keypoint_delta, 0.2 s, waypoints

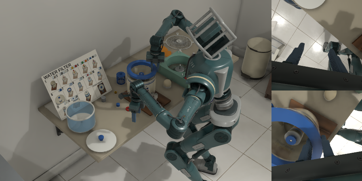R 126 1351 1808, 0 100 -1, 100 0 -8, 25. L 10 1372 1413, -1 100 0, 34 0 94, 64. Base. Camera 2297, 0 64 76, 100 0 0

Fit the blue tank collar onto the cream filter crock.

R499510499507499503493499504 L500500500 B500500500
